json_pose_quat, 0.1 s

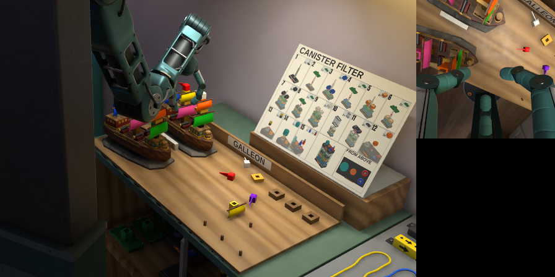R 528 14 1035, 8 -3 -100, -50 -86 -1, 52, tips 0 -35 153, 29 17 153, -29 17 153. Base. Camera -795 -590 1705, 82 32 -48, 39 -92 6
{"arm": {"position": [0.528, 0.014, 1.035], "rotation": [0.006, 0.964, -0.261, 0.042], "gripper": 0.052, "thumb": [0.000, -0.035, 0.153], "index": [0.029, 0.017, 0.153], "middle": [-0.029, 0.017, 0.153]}, "base": [0.000, 0.000, 0.000]}

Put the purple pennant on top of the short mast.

{"arm": {"position": [0.514, -0.049, 1.032], "rotation": [0.007, 0.955, -0.295, 0.032]}}
